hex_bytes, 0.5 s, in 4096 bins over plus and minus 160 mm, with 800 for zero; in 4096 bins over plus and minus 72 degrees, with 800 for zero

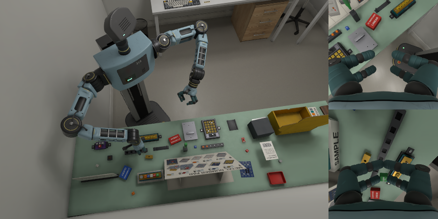R -230 1142 307, 0 100 -1, -49 0 87, 0, tips 19 -6 109, 19 7 108, -19 15 108, -19 -13 108. L 75 1066 582, -35 79 -50, -82 0 57, 29, tips 19 22 109, 19 -23 109, -19 -22 109, -19 23 109. Base. Camera 2055, -6 89 45, 100 6 0

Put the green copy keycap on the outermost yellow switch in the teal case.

4569EE9ED7FE804923FFA8008008008008008008008008008008008007F87FC7FC800800800BD7800800800800800800800800800800800800800800800
